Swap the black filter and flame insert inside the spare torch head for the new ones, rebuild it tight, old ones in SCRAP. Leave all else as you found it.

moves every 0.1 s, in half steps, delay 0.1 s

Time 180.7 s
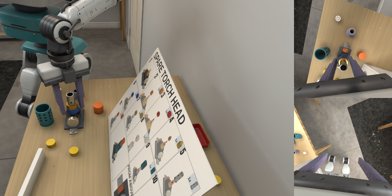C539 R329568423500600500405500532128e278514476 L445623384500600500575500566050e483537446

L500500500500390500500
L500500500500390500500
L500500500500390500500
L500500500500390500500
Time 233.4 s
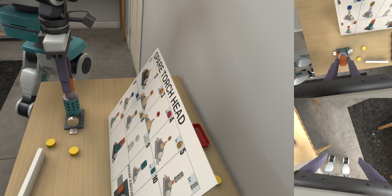C539 R329568423500600500405500532128e278514476 L445600384500600500517500401034e479522450

L502500500
L502502502
L500502502
hold
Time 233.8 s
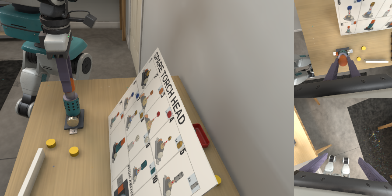C539 R329568423500600500405500532128e278514476 L445600384500600500517500401034e480522450

L498500500
hold
hold
hold
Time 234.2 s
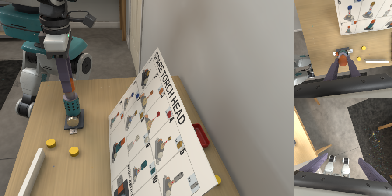C539 R329568423500600500405500532128e278514476 L445600384500600500517500401034e480522450

L500510500
L500518500
L500524500
L500526500
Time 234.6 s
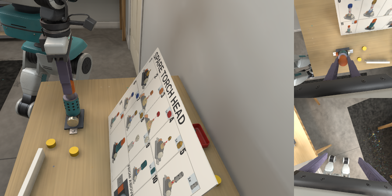C539 R329568423500600500405500532128e278514476 L445602384500600500517500401034e480522450

L500524500
L500522500
L500518500
L500524500
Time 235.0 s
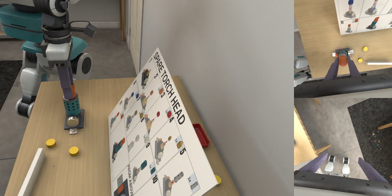C539 R329567424500600500405500532128e278514476 L445606384500600500517500401034e480523449

hold
L500524500
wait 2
L500510500
L500500500
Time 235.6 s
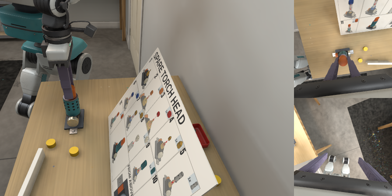C539 R329568424500600500405500532128e278514476 L445606384500600500517500401034e480524449

L500498500
hold
hold
hold
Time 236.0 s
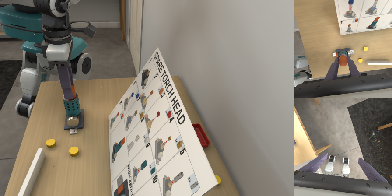C539 R329568423500600500405500532128e278514476 L445606384500600500517500401034e480524449

hold
hold
L500498500500500500515
hold
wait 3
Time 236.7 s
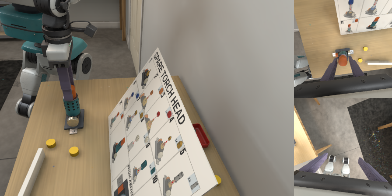C539 R329568423500600500405500532128e278514476 L445606384500600500517500401049e480524449

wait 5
L500494500
L500480500
L498456500
L496434499
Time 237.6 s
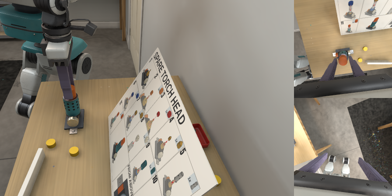C539 R329568423500600500405500532128e278514476 L445604384500600500517500401049e480523450

L484424497
L463426492
L445434491500500498540
L435442489500500498540
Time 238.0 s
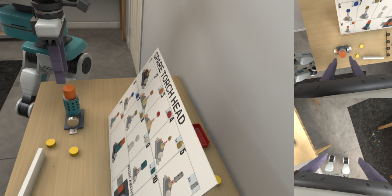C539 R330568423500600500405500532128e278514476 L441589383500600500517500401049e476517450

L441452490500500500540
L456468493500500502540
L476482495500498502531
hold
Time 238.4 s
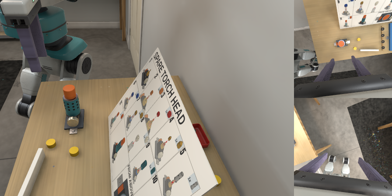C539 R329568423500600500405500532128e278514476 L430579382501600500517500401070e467510447

L498500500
hold
L500500500
hold
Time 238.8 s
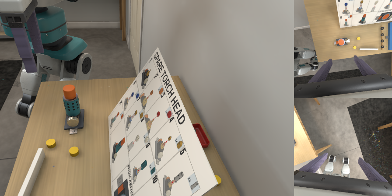C539 R330568423500600500405500532128e278514476 L428577381500600500518500402091e466509446

hold
hold
hold
hold
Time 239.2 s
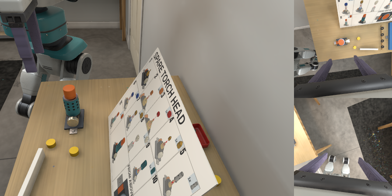C539 R329568423500600500405500532128e278514476 L428577381500600500518500402091e466510446

hold
hold
hold
hold
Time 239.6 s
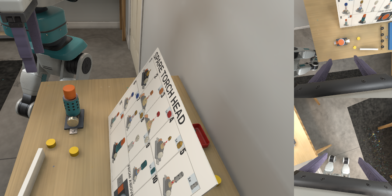C539 R329568423500600500405500532128e278514476 L428577381500600500518500402091e466510446

done
